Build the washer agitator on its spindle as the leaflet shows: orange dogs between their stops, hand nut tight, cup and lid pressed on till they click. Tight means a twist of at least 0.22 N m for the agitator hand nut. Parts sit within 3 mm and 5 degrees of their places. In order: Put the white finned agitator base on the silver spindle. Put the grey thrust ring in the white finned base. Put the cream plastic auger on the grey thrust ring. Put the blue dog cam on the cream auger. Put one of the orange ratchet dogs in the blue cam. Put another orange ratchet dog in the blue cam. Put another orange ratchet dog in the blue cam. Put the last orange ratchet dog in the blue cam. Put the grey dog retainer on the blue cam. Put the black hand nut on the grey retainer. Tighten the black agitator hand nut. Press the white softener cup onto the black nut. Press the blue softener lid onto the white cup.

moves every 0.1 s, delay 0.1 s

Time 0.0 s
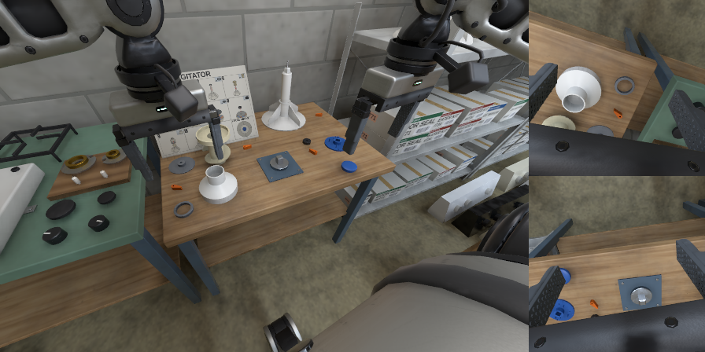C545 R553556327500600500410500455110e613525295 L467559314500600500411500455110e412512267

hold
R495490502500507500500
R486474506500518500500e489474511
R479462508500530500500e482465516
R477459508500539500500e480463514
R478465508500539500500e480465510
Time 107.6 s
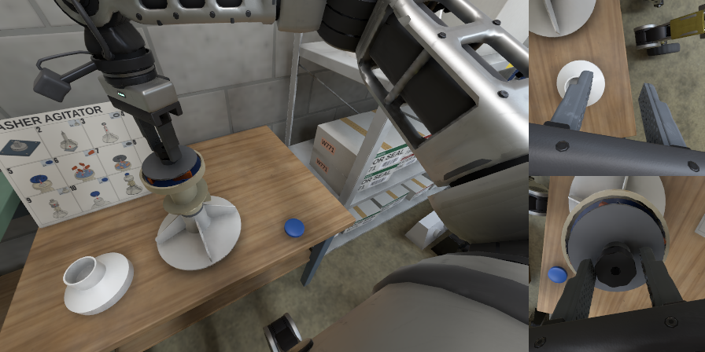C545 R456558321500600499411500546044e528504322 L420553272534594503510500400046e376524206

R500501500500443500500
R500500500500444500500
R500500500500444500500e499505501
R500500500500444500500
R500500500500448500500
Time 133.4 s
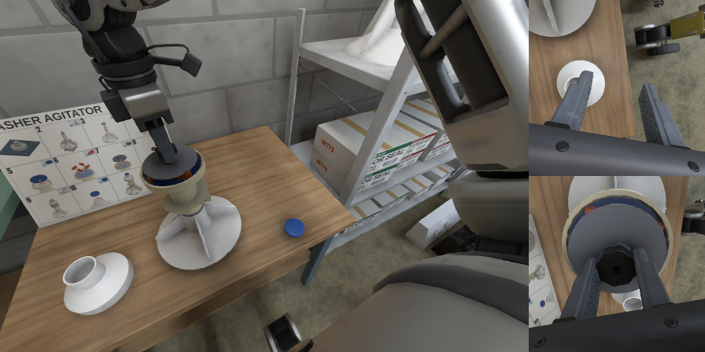C545 R456558322501600500559500420032e524484309 L420553272534594503510500400046e376524207

hold
R500500500500500500514 L500500500500500500532
hold
hold
hold
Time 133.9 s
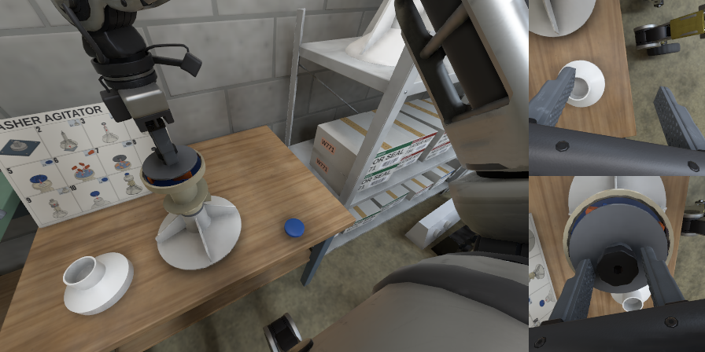C545 R456558322501600500560500420046e524484309 L420553272534594503510500400078e376524207

R500498500500499500500 L499503501500499501500
R501485500 L493521507499494503500
R505471500500497500500 L487541514499487506500
R520468500500491500500 L482555518497478511500
R538473500500484500500 L479561519495470514500e500509512
R554486501500479500500 L479564520493467515500e500509520
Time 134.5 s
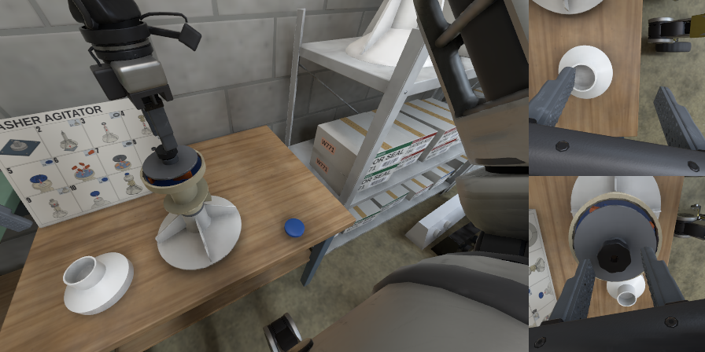C545 R460549322501600501565500424046e529481308 L415568277524597506529499404078e376527208

R562499500500476500500 L479563519493468514500e501512528
R564508500499477500500 L482555516494476511500
R564513500499478499500 L486543512496484507500
R564514500500480499500 L492524507498492503500
R563513500500483499500e564529501 L498508503
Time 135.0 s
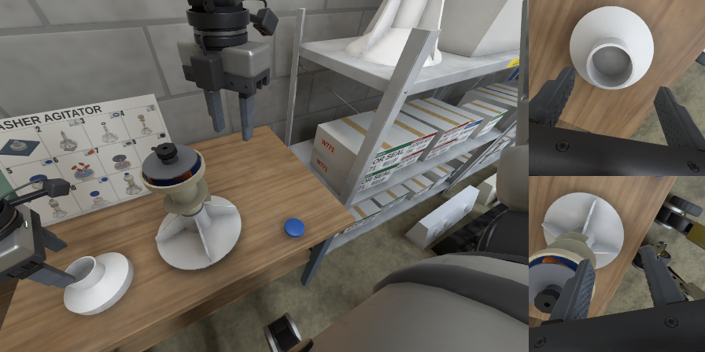C545 R492548321500600500590501457046e562481310 L405598286501600501570500429078e377534220

R556509500500488499500e556533500
R544506501500492499500e544532498 L500500500500500501500
R524503500500495499500e523521499
R508502500e507508500 L500500500500500500500
L500500500
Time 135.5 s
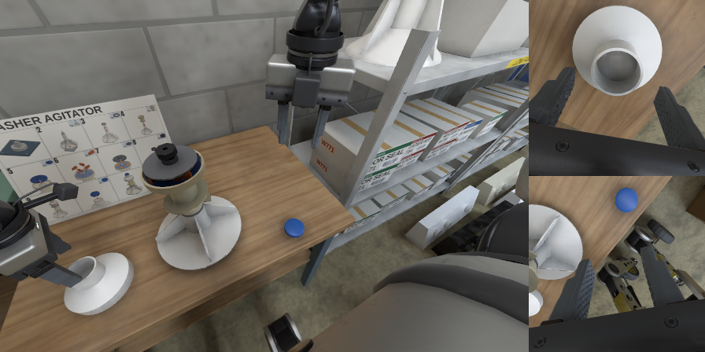C545 R517552321499600501597501477046e588496310 L404601287500600500572500430078e377534221

hold
L500502500
L500515500
L500530500
L500536500
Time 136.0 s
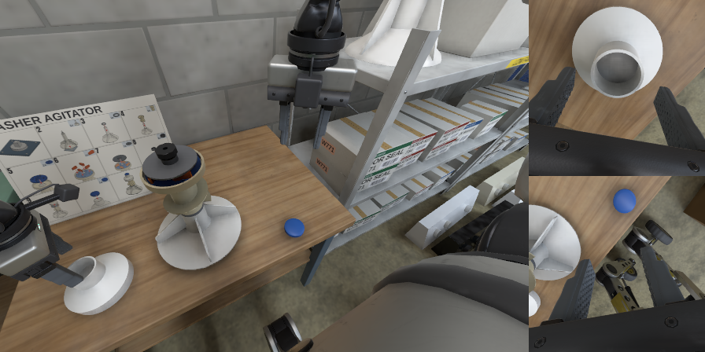C545 R517552321500600501597500477046e588496310 L405603287500600500572500430078e377535221

L500532500
L500519500
hold
hold
L500500500
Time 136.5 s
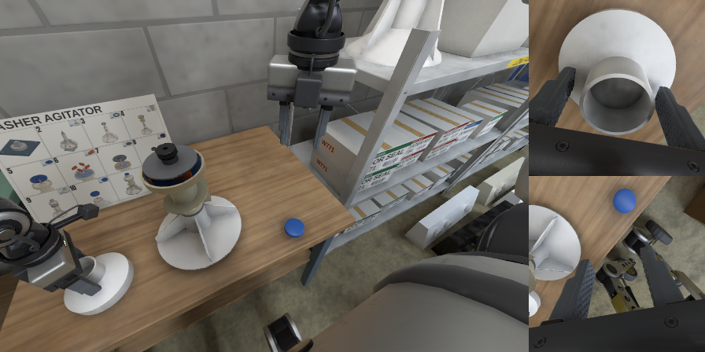C545 R517552321500600501597500477046e588496310 L405616287500600500572500430078e378541223

L500500500500500499460
L500500500500500499460
L500500500500500500460
L500500500500500500490
L500497500500500500490
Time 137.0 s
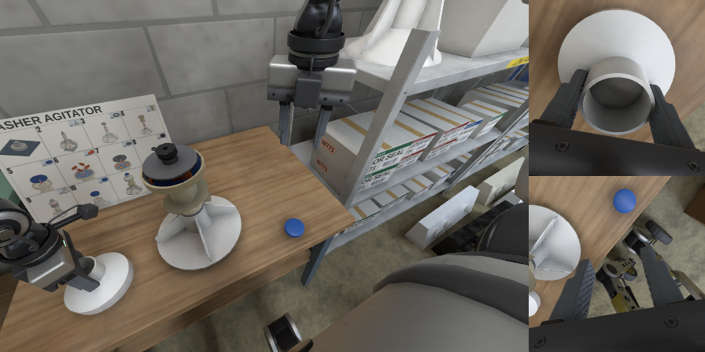C545 R517552321500600501597500477046e588496310 L405616287501600500572500430057e378541223

L500485500500499500490
L501468501500497500500
L504452503500493500500
L508442505500489500500e499476503
L512438508500486500500
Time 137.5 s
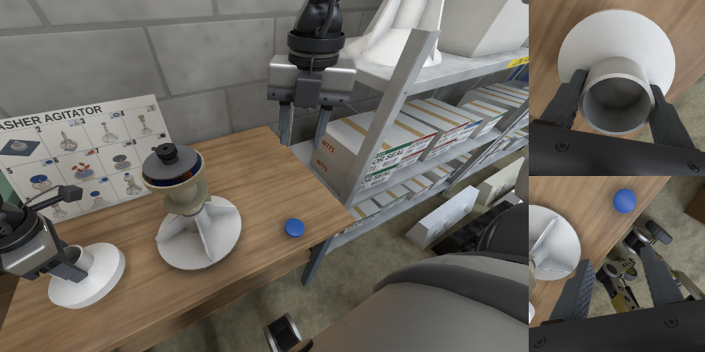C545 R517552321500600501597500477046e588496310 L406600288501600500577500436057e377536222

L515438510499484500500
L518438512499483500500
L520439514500481500500
L523440516500478500500
L525441517500476500500e516468527
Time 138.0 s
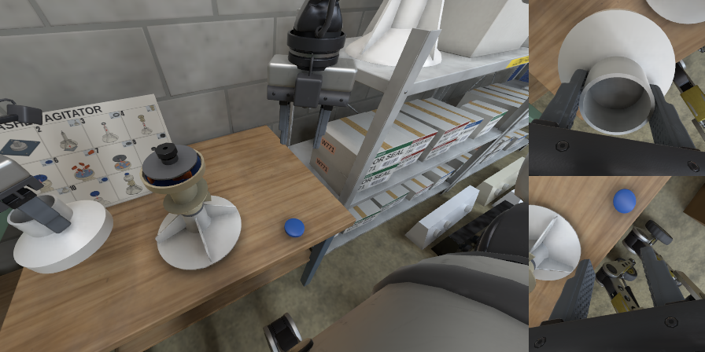C545 R517552321500600501597500477046e588496310 L415567294501600500593500464057e380523230

L527443519500474501500
L529445519500471500500e525461527
L532447521500468500500e531456524
L534449523500465500500e538452521
L538454526500462500500e544458523
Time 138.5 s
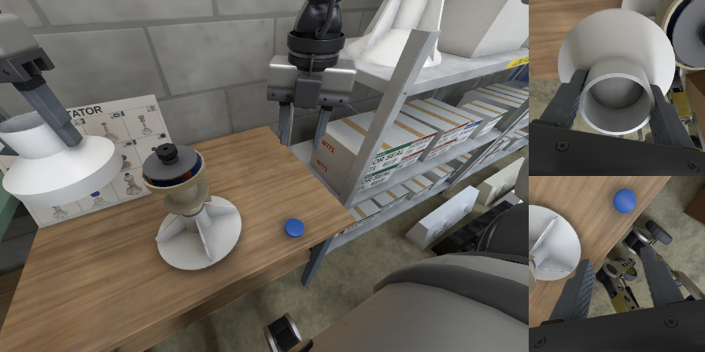C545 R517552321500600501597500477046e588496310 L431537304500600499598500518057e392503244

L541460528500459500500e548468525
L540477527500460501500
L536496524501464501500
L528521519501470500500
L520539514500475499500
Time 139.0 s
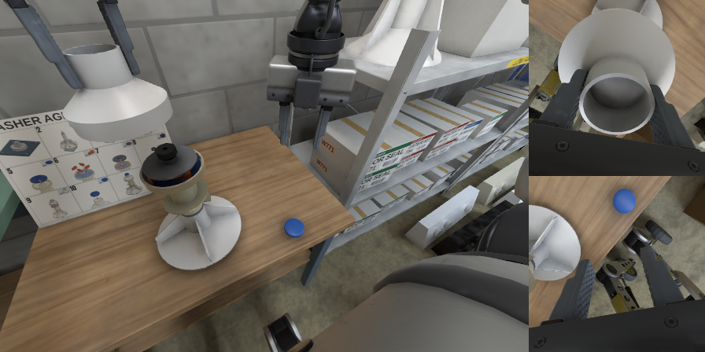C545 R517552321500600501597500477046e588496310 L452524318499600500563501578057e416488257

L511546508500484499500
L504542503500492500500
L501536500
L500530500500499500500
L499517500
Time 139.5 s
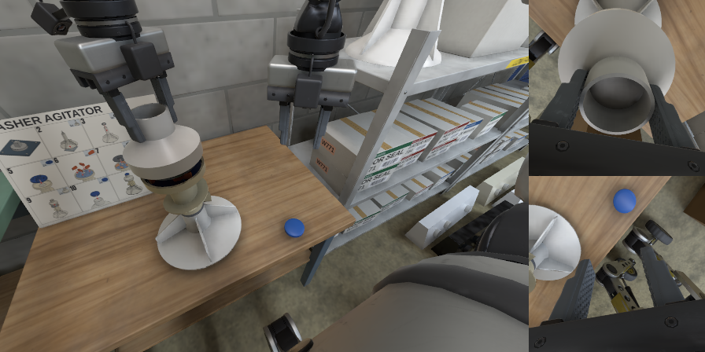C545 R517552321500600501597500477046e588496310 L456547321500600499545501589057e416495262

L500505500
hold
hold
L500504499501500500500
L500509499
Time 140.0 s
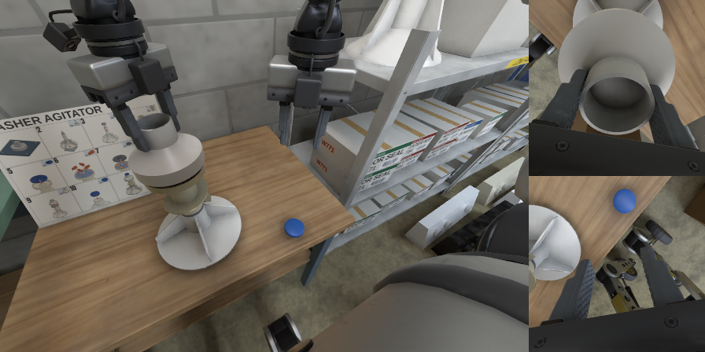C545 R517552321500600501597500477046e588496310 L456550321500600500545500589057e415497262

L500512500
L500511501
L500511500
L500514500
L499515500
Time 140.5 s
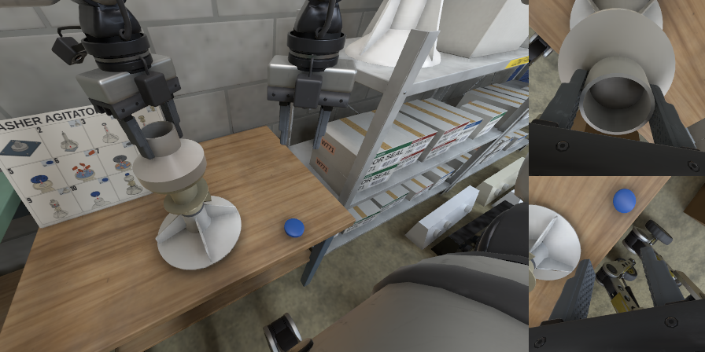C545 R517552322500600501597500477046e588497310 L456553321500600501545499590057e413498263

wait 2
L500510500
L500506500
L500501500
L500497499
hold
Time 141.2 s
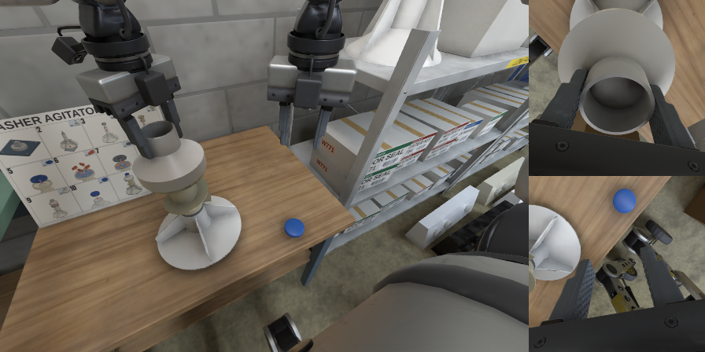C545 R517552321500600501597500477046e588497310 L456553321500600501544500590057e414498263

L500497499
hold
hold
R500500500500500500530 L500498500500500500518
hold
hold
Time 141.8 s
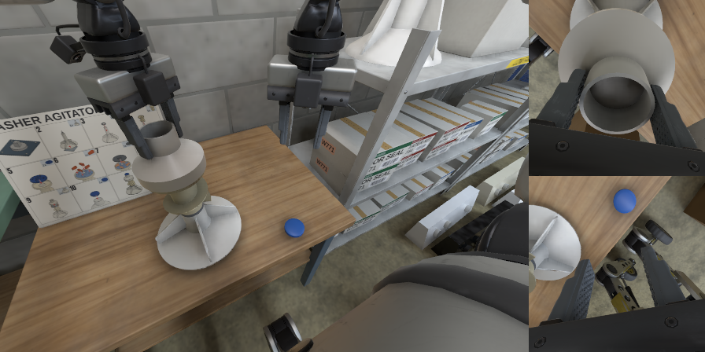C545 R517552321500600501597500477061e588496310 L456553321500600501545499589074e414498262

hold
R502512500501493500500 L500492500
R505531501503481500500 L500476499
R507550502505472500500 L498465497
R507562502507466500500 L493464491
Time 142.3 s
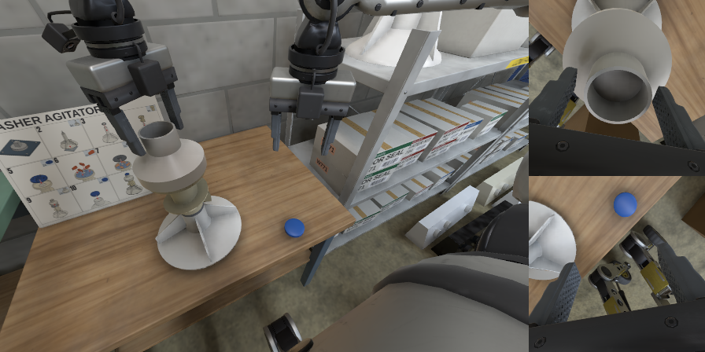C545 R518556322500600502599500485076e589500311 L456550321500600501545500590075e414496262

R505567501507464501500e512540509 L483472479
R504567501507465503500e513548507 L473485464e471490468
R504567501506469503500e512544503 L466499456e461496460
R503567500505473503500e508539501 L463510453499500500500e459504457
R503563500504477503500e505536500 L463518452
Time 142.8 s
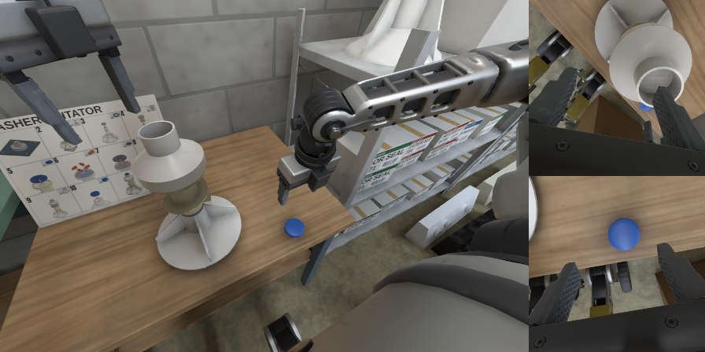C545 R521594323492599513586500550076e594520315 L445536307500600501545499589075e403490248

R504554501503483503500e503529499 L464522453e480508474
R503536501502490502500 L465525454e468520453
R502516500 L465528454e469528450
R500503500 L468527458e476527453
L475522466
